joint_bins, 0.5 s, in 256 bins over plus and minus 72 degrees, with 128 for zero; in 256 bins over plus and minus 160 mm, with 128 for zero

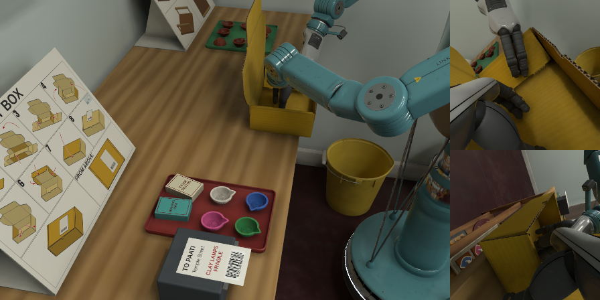R joints 60 46 -79 102 68 -35 -50, 494 -121 37, 46 2 -89, -4 100 0, 56, tips 17 16 125, 21 91 125, 4 83 126. L joints 57 17 -61 71 74 -60 -43, 516 21 17, 0 0 -100, -18 98 0, 57, tips 15 -12 124, 21 -84 125, 4 -83 125. Torso joints 315. Base. Camera 444 1048 700, 17 -75 -64, -98 -22 0

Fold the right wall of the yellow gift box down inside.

128 128 128 128 128 128 128 43 128 132 128 128 112 128 128 111 125 128 128 128 128 128 128 128 156 128 128 128 128 128 128 128 128 128 128 128 128 128
